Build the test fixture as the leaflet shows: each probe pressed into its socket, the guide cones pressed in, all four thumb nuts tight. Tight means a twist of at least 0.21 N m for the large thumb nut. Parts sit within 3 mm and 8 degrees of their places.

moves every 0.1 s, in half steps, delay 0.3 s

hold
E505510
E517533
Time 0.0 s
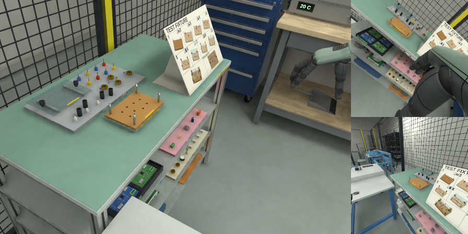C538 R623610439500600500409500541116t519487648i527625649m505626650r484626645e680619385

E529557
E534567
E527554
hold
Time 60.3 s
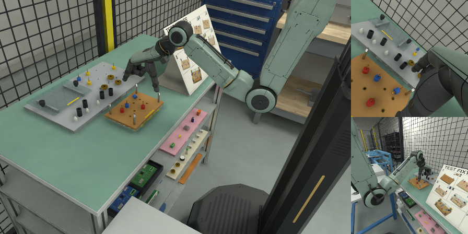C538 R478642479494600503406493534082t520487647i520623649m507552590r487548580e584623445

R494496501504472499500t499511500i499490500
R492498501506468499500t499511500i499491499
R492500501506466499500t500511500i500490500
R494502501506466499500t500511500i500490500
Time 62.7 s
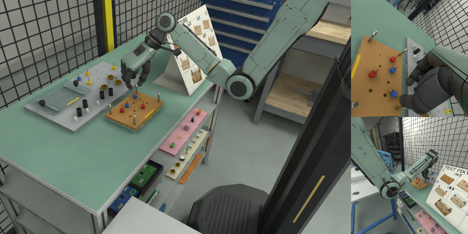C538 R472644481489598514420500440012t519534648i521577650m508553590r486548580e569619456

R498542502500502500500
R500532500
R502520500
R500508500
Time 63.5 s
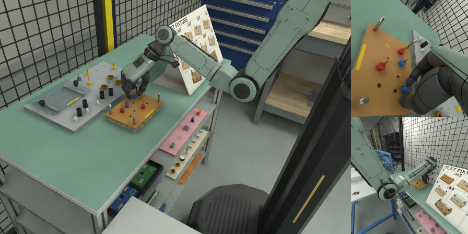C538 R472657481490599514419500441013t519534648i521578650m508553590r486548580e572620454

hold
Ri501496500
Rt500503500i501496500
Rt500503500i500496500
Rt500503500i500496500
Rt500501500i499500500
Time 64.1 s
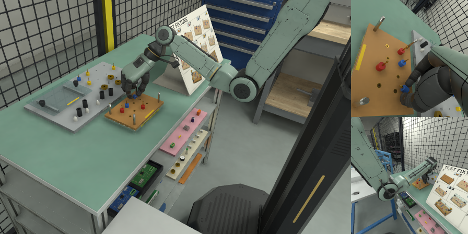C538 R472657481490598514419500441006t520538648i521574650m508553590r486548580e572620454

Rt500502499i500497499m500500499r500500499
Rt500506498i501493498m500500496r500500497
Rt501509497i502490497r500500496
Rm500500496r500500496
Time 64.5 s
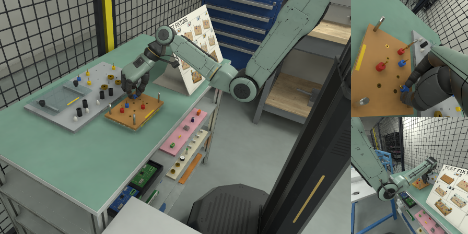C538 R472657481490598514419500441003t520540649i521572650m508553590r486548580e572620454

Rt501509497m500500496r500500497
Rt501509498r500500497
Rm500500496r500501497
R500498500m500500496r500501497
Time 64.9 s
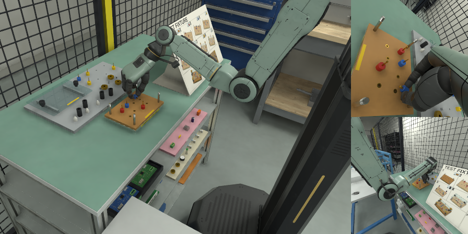C538 R472657481490598514419500441001t520541648i522570650m508553585r486549575e572620454

R500488500r500501497
R500474500m500500497r500501497
R498456498m500500497r500501497
R496448489
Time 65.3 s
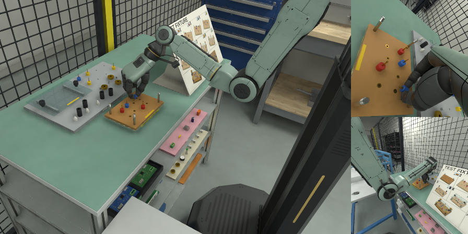C538 R472656481490599514419500441001t520542648i522570650m508553580r486550572e572620454

R484460458500504500500m500501498r500501498
R472476426500508500500
R467492406500508500500
R466502402500508500500
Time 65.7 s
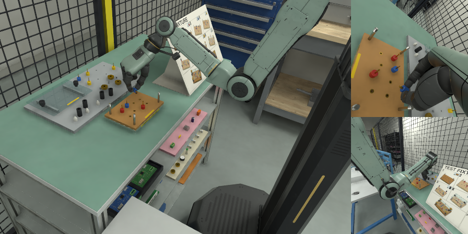C538 R471647479490598514419500442001t519542648i522570650m508553577r486551568e570620455

R469506404498508500500
R469508404498508500500
R466510402500508502500
R466510402500508502500
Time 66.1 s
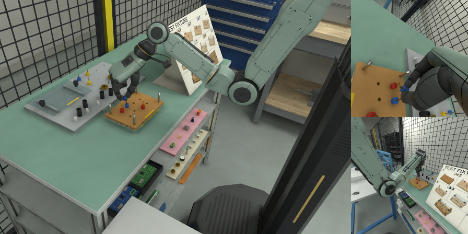C538 R464645459491598515415501447002t520542648i522570650m508554576r486551567e569620449

R467512404498508502500
R467518408498508502500
R474530423498506500500
R481540442498504500500
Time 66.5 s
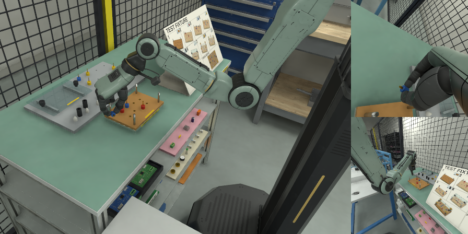C538 R457647440492598516412501452002t519542648i522570650m508554576r486551567e566620443

R488540470
R497534492
R500520502
R500506502500500502500
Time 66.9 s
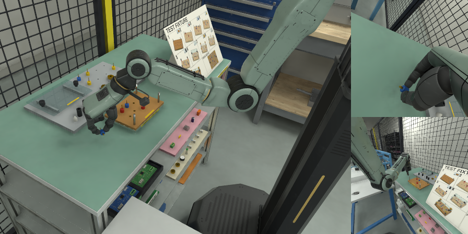C538 R451655421494599516410501457002t520542648i522570650m508554576r486551567e563619438

hold
hold
R500504502
R500510502
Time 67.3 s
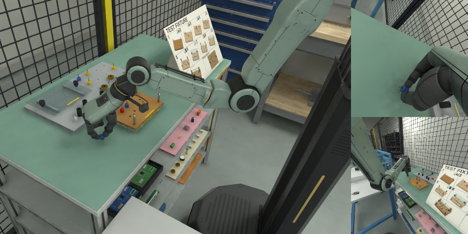C538 R451658421493598516410500457002t519542648i522570650m508554576r486551567e564619438

R500512500
R500510500
R500510500t503509497
R500510500t502507498i501494498
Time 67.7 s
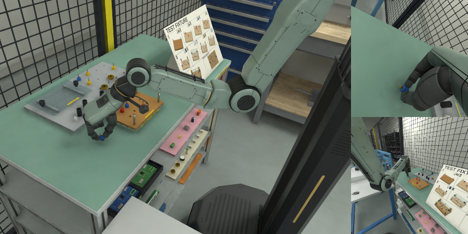C538 R451660421492598516410500457002t519542648i522570650m508554576r486551567e564619438

R500506500t500502499i500498499
Rt499500500i500501500
Rt499499500
Rt500499500
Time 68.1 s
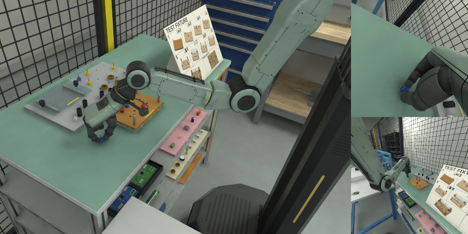C538 R451662421493598516410500457002t520542648i522571650m508554576r486551567e565619438

Rt500499500i500501500
Rt500497500i499503500
Rt500493500i499507500m500499503r500499504
Ri499507500m500499504r500499506
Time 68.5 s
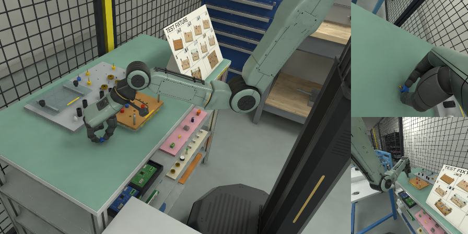C538 R451662421492598516410500457005t519540648i522572650m508554576r486551567e565619438

Ri499505500m500499509r500499506
Rt500498500m500500506r500499507
Rm500501505r500499506
Rm500500503r500499505
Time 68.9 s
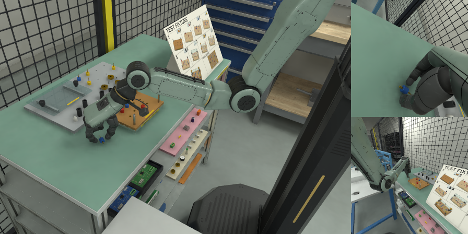C538 R451662421492598516410500457014t519534648i521579650m508553580r486550572e565619438

Rm500500503
hold
Rm500500502
Rm500500502
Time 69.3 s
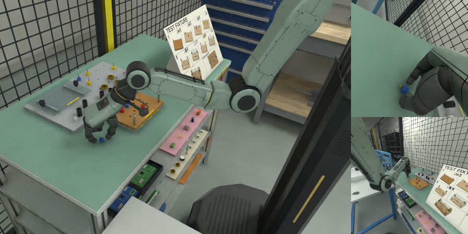C538 R451662421492598516410500457015t519532648i521580650m508553587r486549579e565619438

R502498500t500501500i500498500
R502480500m500500501
R500460500t501505499i501494499m500500498r500500498
R497440505493500497500t500499500i500499500m500500501r500499500
R496432509487500494500t500502500i500497499m500499500
R493444516480500489500t500498501i499502501m500500502r500500501
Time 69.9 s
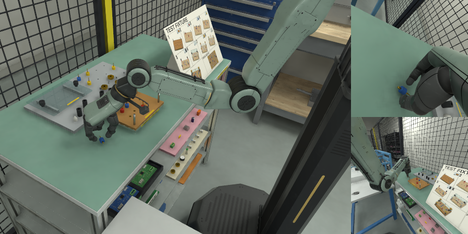C538 R451659421492598516410500457014t519533648i521579650m508553589r486549580e565619438

R489466520473500485500t500501500i500499500m499500500
R488476523471500483500t500499500i500502500
R488480524469500485500i500501500
R488480524469500485500
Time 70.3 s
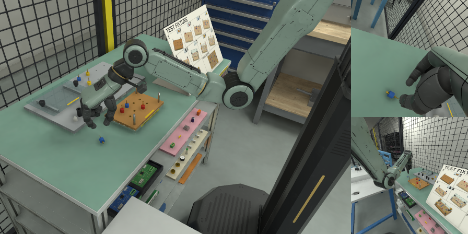C538 R450646423498600504410500457012t519534648i521577650m508552589r486548579e559617439

R490480522469500485500m501500500
R490480522469500485500
R490482522471500485500
R489486520473500487500
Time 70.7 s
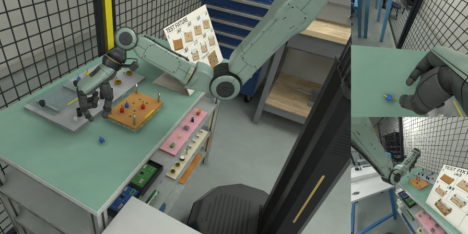C538 R448642427509598480410500457013t519534648i521578650m507552589r486548580e550613445

R493492516478500490500
R496504511484502493500
R497514505491502496500
R498510502
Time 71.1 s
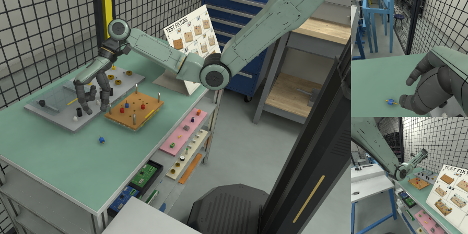C538 R446638431520589460410500456013t519534648i521578650m508553589r486548580e543609452

R500504500
hold
hold
R505514493500498500500
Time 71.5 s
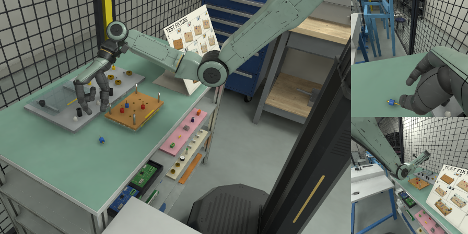C538 R446640432522586454410500457013t519534648i521578650m508553589r486548580e541607454

R507532482500496500500
R511550474500494500500
R515560469500492502500
R517562469500492502500
